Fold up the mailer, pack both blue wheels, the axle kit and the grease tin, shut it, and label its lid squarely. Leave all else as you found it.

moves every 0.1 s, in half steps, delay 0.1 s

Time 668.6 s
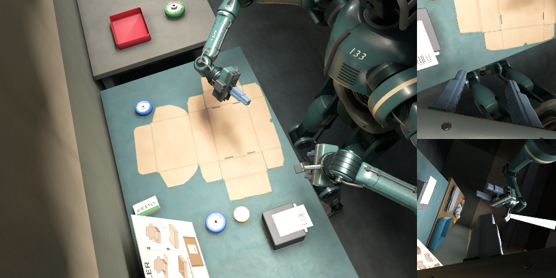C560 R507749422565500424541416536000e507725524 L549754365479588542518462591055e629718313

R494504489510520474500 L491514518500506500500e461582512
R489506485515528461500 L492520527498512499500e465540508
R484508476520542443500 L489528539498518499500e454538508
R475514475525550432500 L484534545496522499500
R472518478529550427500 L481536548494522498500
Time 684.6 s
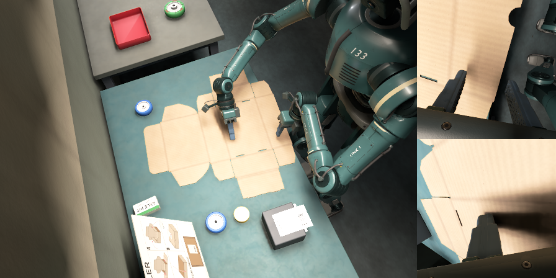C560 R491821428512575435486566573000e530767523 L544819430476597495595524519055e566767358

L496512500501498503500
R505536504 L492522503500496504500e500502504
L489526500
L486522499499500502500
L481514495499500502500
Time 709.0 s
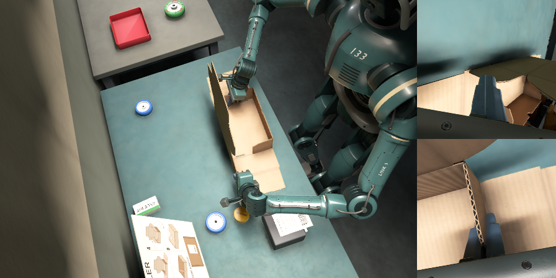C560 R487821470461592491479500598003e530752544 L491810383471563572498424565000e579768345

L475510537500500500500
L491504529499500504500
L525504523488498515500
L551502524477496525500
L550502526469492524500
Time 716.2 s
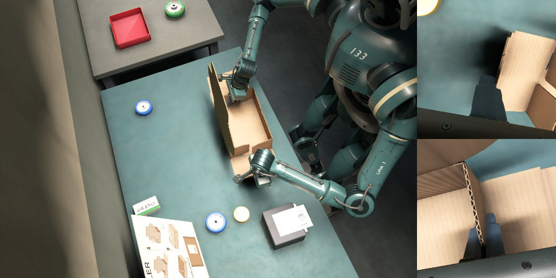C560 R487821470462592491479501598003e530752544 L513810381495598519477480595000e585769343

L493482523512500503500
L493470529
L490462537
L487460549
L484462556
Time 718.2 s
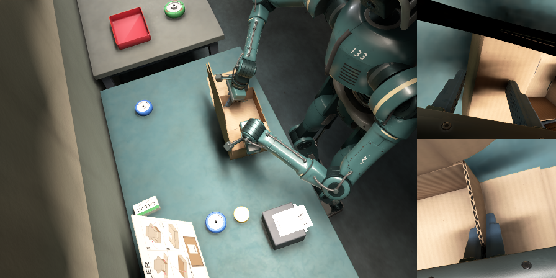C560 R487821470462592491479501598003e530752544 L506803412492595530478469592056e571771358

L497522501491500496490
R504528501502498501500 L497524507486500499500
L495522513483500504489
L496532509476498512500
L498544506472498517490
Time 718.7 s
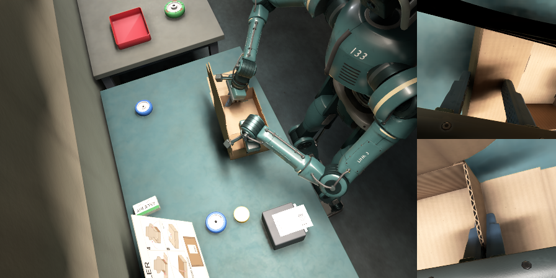C560 R487821470461592491479500598003e530752544 L506806414492597522478477595043e570771360

L498548499469496520500
R506528500501498498500 L499542497472496521490
L500538494479498522492
L501534496486500520490
L503532493491500512500
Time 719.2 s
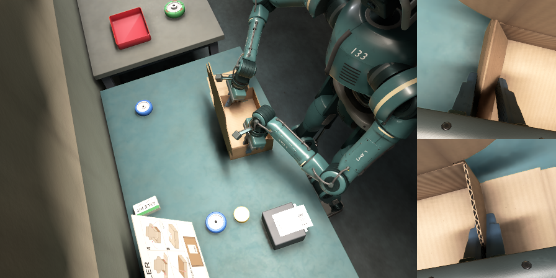C560 R486821470461592491479500598003e530752544 L505814413471596496477498597027e572773362

L503526488497500501490
L503524488501500496490
L504524484500500496491
L504528484
R506528502 L504536484500502496496
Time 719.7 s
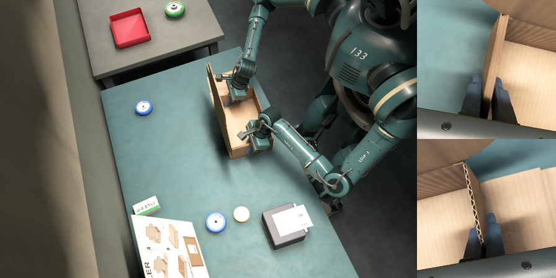C560 R486821470461592491479500598003e530752544 L506816411465593492477499597013e575774360

L505542483
L505548483
L502548484
L503542486497500497497
L503544488
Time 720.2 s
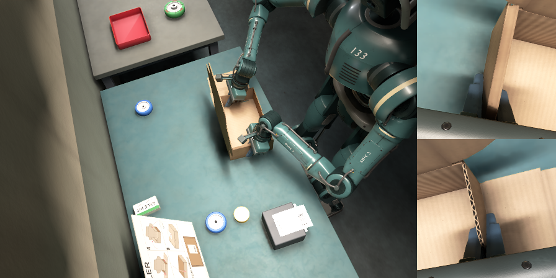C560 R487821470461592491478501598003e530752544 L506820411465594493477498597011e577775360

R504528501 L502546490
L501546492
hold
hold
hold
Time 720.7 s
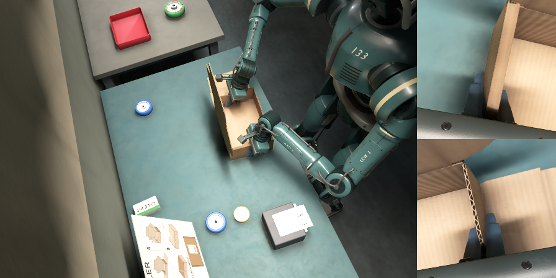C560 R487821470461592491478501598003e530752544 L506821410466594492477500597009e576775361

L500544489
L501546487
hold
L501548486
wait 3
L501550487
hold
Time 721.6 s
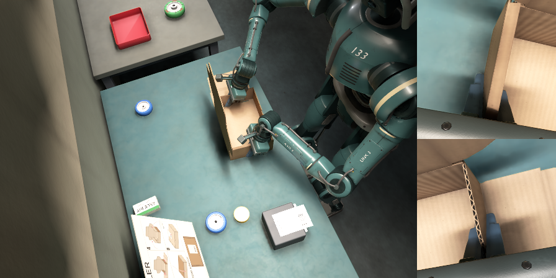C560 R487821470461592491478501598003e530752544 L506821410466594493477500597009e576775361

L501552487
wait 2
L500544489498500499504e509502493
L499536491
L498526493
L496516494
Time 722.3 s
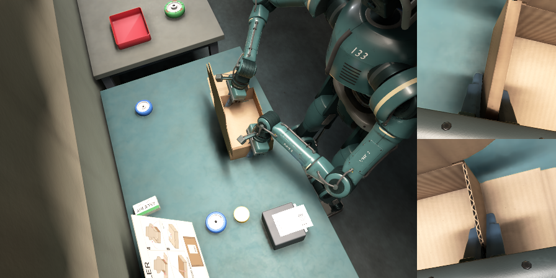C560 R487821470461592491478501598003e530752544 L507822411468594493477500597013e576775360

L496508494
L495502496
hold
hold
hold
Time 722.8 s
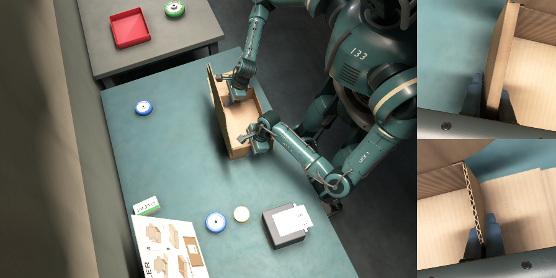C560 R487821470461592491478501598003e530752544 L507821410467594492477500597013e576775360

R503522503501500498519 L497506497
R503516503
R502506501
R503500499500500500534
R500494500501498496500
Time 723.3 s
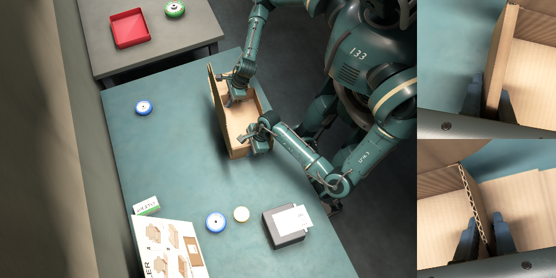C560 R487821471462592491478501598026e531752545 L506821411467594493478500597013e576775360

R498492506503498493500
R497490507503498493500
R500492506501500492500
R510494508502500490500
R520496508504500491500
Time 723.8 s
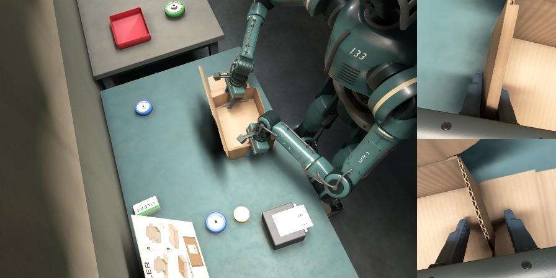C560 R487818472468594492477501597049e530749545 L506821411467594493478500597013e576775360

R528496507504500491500
R526498506502500490468
R516500502
R506502496
R500502494
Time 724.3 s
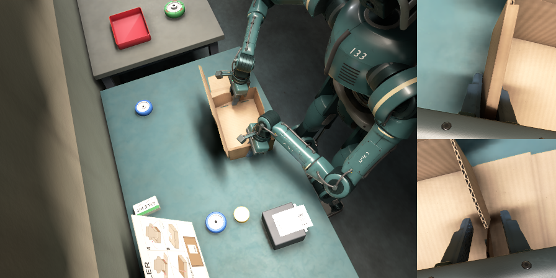C560 R493817473475597494477500597035e530749546 L506821411467594493478500597013e576775360

R500502494
R500502494
R500502494e493498495
hold
hold
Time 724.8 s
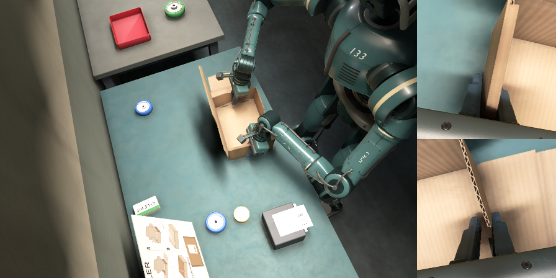C560 R493818472475597494477500597017e529749545 L506821411467594493478500597013e576775360

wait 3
R503500499
hold
R502500501
hold
hold
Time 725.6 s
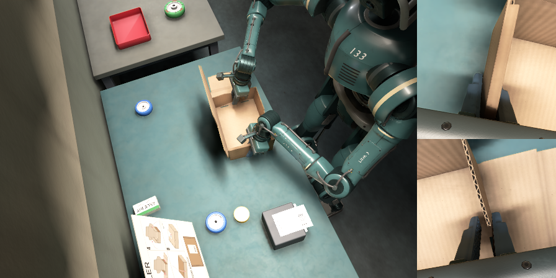C560 R494817472475597494477500597017e529749545 L506821411467594493478500597013e576775360

R498502499500500500495
hold
hold
R500500500500500500497
hold
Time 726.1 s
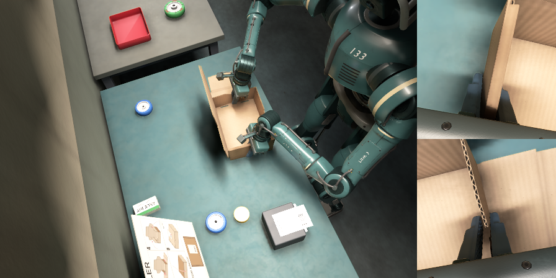C560 R494817472475597494477500597009e529749545 L506821411467594493478500597013e576775360

R500500500500500500497
hold
R500502500500500500497
hold
hold
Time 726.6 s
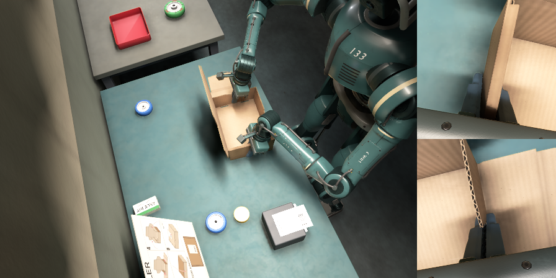C560 R494817472475597494477501597003e529749545 L506821411467594493478500597013e576775360

R500502500502500501505
hold
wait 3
R500510500
R500518500
R500526500
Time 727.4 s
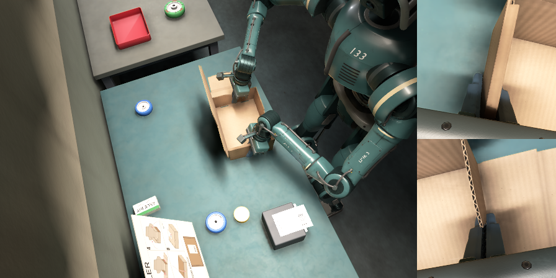C560 R494817471475597494477500597003e529749545 L506821411467594493478500597013e576775360

R499534502
R500538504502500501505
R501536503
hold
R504526501
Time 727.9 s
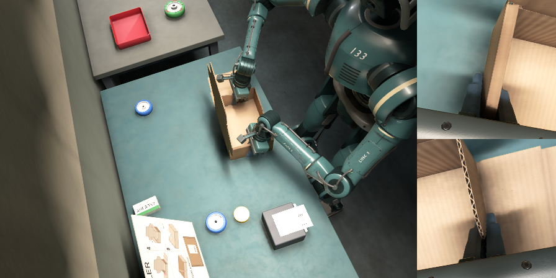C560 R493821471474596493477501597003e530750545 L506821411467594493478500597013e576775360

hold
hold
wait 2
L498506493500498500495
L499504491
L501502487
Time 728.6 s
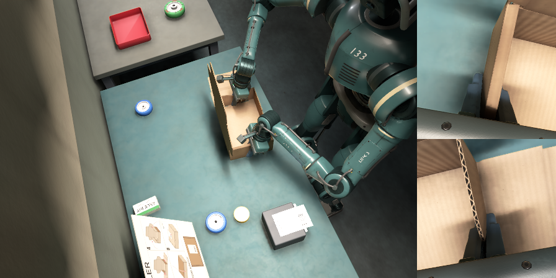C560 R493822471474596493477501597003e530751544 L506821411467594493477499597013e576775360

L501502487
L501510486499500502500
L500520485
L500530485
L500538485
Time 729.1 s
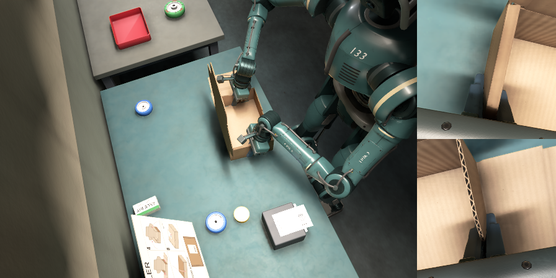C560 R493822471474596493477501597003e529751544 L507821410467594492477500597009e576775360

L501540487
L500542489
L499542491
hold
hold
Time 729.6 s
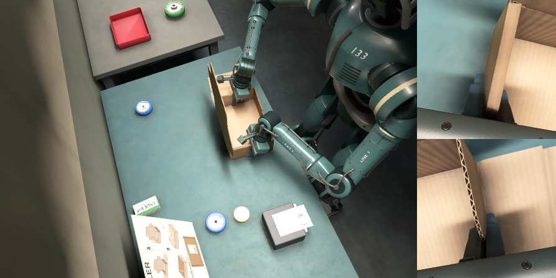C560 R493822471474596493477501597003e529751544 L507821410467594492477500597009e576775360

L501542486
L500544483
L502546479
L503546475
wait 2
L502548479
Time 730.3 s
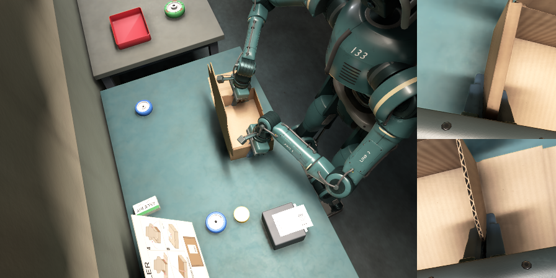C560 R493822471474596493477501597003e529751544 L507821410467594492477500597009e576775360

L501550481
L500552485
L499552487
hold
hold
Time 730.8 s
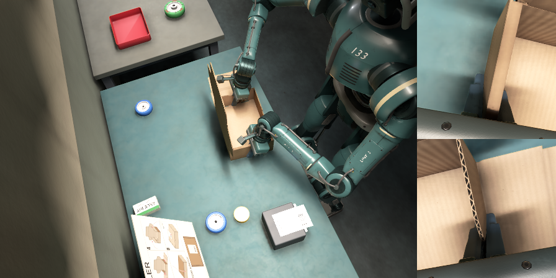C560 R493822471474596493477501597003e529751544 L507822410468594493477500597009e576775360

hold
R503512503503500499519 L498544488
R503506503 L497538492
R502500501 L495530496
R500490496 L494524498
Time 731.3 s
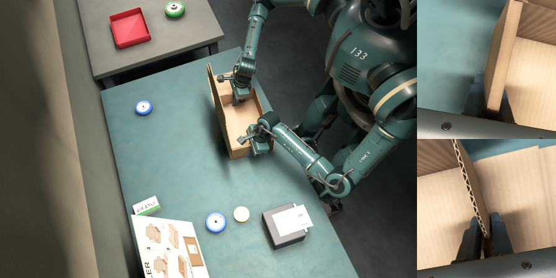C560 R494822472474596494477500597019e530751545 L507822410469595493477500597009e576775360

R489460496499502502500 L494524500
R482432497498502506500
R478418506498500506500 L494524498
R476418518499500502478
R476434540502500494500
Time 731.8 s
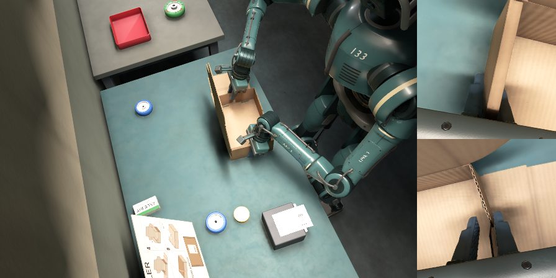C560 R490804473471596493477500597018e528744548 L507822410469595492477500597009e576775361

R475454563506500490500e508448535
R475480591509500482500
R475504606511500477500
R477524612511502477500
R478536610513502477500
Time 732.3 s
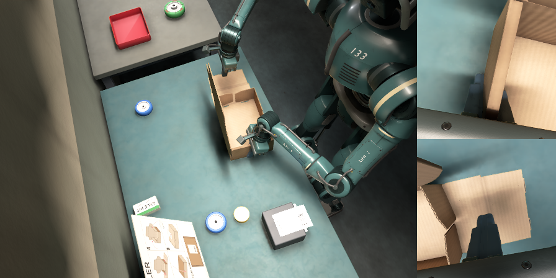C560 R484799497487599501478497597000e533732558 L507822410469595492477500597009e576775361

R481552596512500481500
R484564580511500487500
R489568556509500493500
R491566535
R495552519504500500500
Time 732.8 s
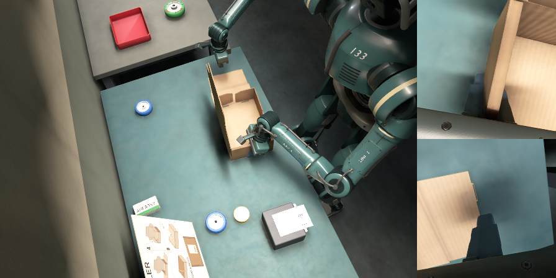C560 R481813516498600508477491597000e535734559 L507822410469595492477500597009e576775361

R496536509
R496528505
R497528501
R499524497
R498518499
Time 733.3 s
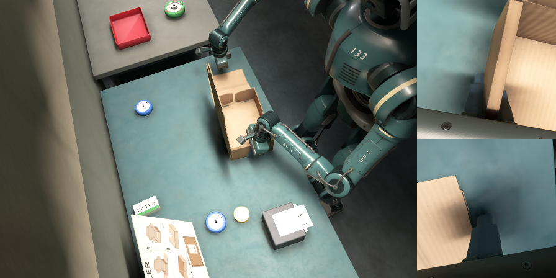C560 R481822518498599510477490597000e535737557 L507822410469595492477500597009e576775361

R497512501
hold
hold
R501508496
R506504491500502500500
R510504480
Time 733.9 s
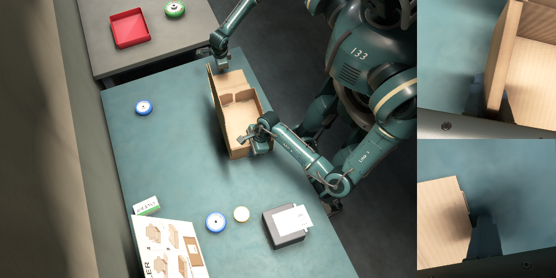C560 R481822517497599510478489597000e535738557 L507822410469595492477500597009e576775361

R508504475
R504500480
R500494489
R500488489
R500484489
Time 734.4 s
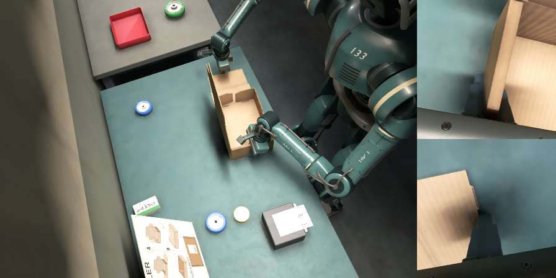C560 R482821515497599511478489597000e534738556 L507822410469595493477500597009e576775361

R501482487
R501480486
R502478484496500499500
R501478481493500497500
R502478479491500496500
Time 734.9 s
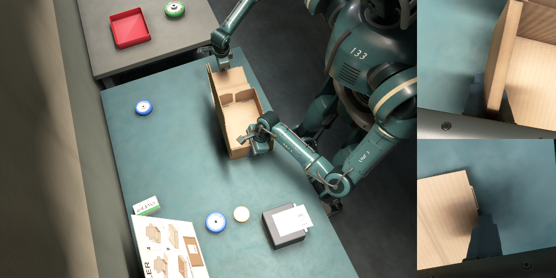C560 R483816514497599511478489597000e535737557 L507822410469595493477500597009e576775361

R502476477488500497500
R504474474488500497500
R504474469488500497500
R506476464486500497500
R507482462483498495500
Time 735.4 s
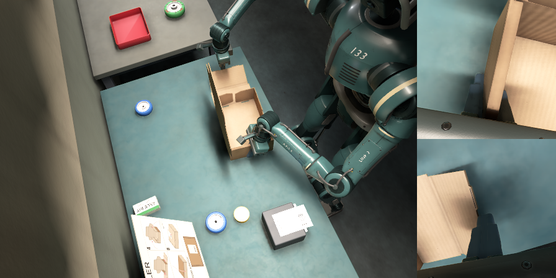C560 R484808510499600503479497598000e535734559 L507822410469595493477500597009e576775361

R507502462475498492500e501494503
R507520462469498492500
R508524464465500491500
R507514466465500491500
R504498474476500495500
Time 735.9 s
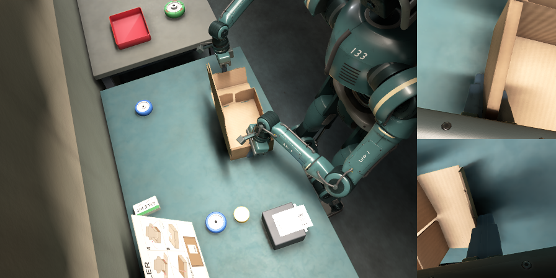C560 R486809500506597475479526594000e537734560 L507822410469595493477500597009e576775361

R502482479488500497500 L494524498
R503470471
R505462461
R506460451
R509462444
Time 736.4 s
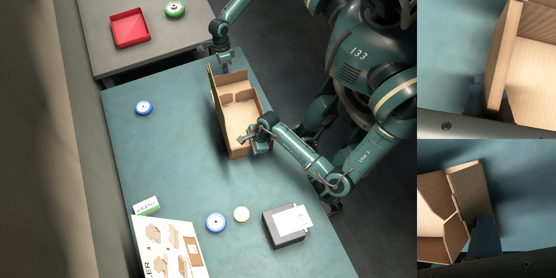C560 R488801492507595470479531593000e536733559 L507822410469595493477500597009e576775361

R510466437
R510472437500502500514
R508484443
R507496449499500502524
R505506459
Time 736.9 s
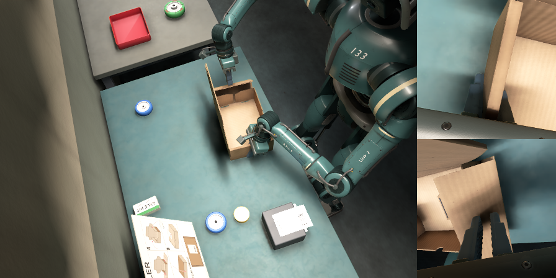C560 R491795476506595470479531593022e530736554 L507822410469595493477500597009e576775361

R503514465500500500520
R502522473
R500528483500500500520
R498532495
R498530499
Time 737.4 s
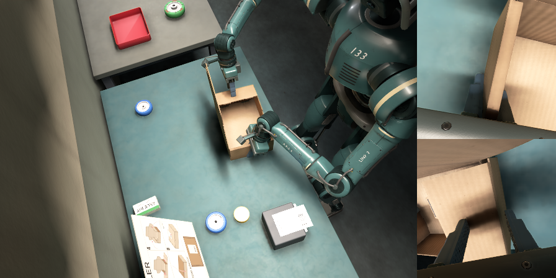C560 R493800470506595470479531593057e528740550 L507822410469595493477500597009e576775361

R497522501
hold
hold
hold
R497512501504500500500e493498495
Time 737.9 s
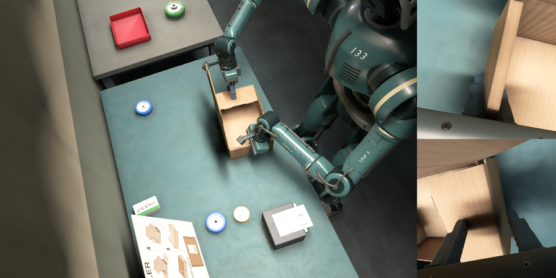C560 R493802470506595469479531593057e529741550 L507822410469595493477500597009e576775361

R499518497508500501489
R499520491511500504500
R501522486513500511486
R500530489515502521500
R499538497519502529492
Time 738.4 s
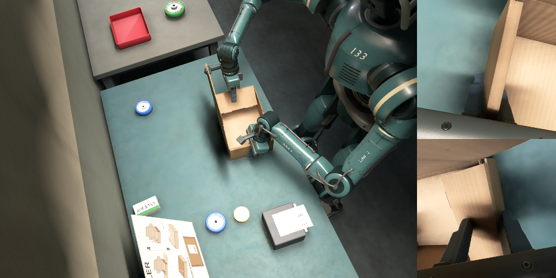C560 R493807468497598479478519595042e526743546 L507822410469595493477500597009e576775361

R497540503520502531500
R497538501515504532490
R498534506510504530491
R499530504502502527490
R497528507500502515490
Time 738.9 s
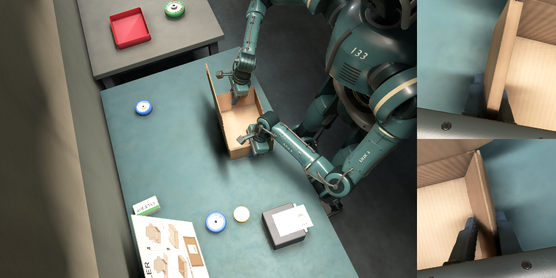C560 R493814469470595493478501598027e527747545 L507822410469595493477500597009e576775361

R497522512499500504490
R498518510501500498490
R497518512
R497524514501500498495
R496532516
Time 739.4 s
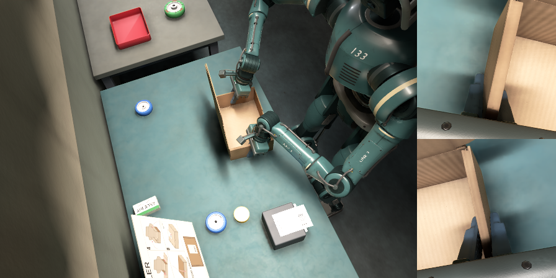C560 R492816471465593492478500598011e529748546 L507822410469595493477500597009e576775361

R497540518
R496542520
R496542520
R495542517
R496544516
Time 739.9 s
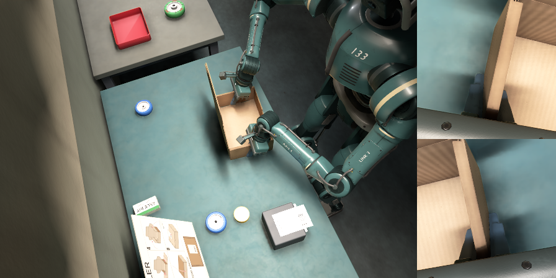C560 R492820472465593492478501598010e531749546 L507822411469595493477500597009e576775361

R497544512
R496542509
R497540507
hold
hold
